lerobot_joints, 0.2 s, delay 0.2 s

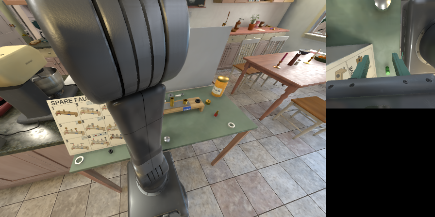R joints -20 3 135 -1 42 -70, 253 -4 109, 1 -2 -100, -100 -1 -1, 50. Torso joints 540. Base. Head -14 46. Camera -92 -19 662, 68 -16 -72, -24 -97 0
{"j1.pos": -19.7, "j2.pos": 3.4, "j3.pos": 134.6, "j4.pos": -1.4, "j5.pos": 42.1, "j6.pos": -69.6, "grip.pos": 45, "t1.pos": 540.1, "forward.pos": 0.0, "left.pos": 0.0, "turn_left.pos": 0.0, "pan.pos": -13.7, "tilt.pos": 45.7}

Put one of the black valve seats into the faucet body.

{"j1.pos": -45.6, "j2.pos": 7.4, "j3.pos": 131.5, "j4.pos": -0.5, "j5.pos": 41.2, "j6.pos": -44.3, "grip.pos": 45, "t1.pos": 540.1, "forward.pos": -0.1, "left.pos": 0.0, "turn_left.pos": 0.0, "pan.pos": -13.7, "tilt.pos": 45.7}
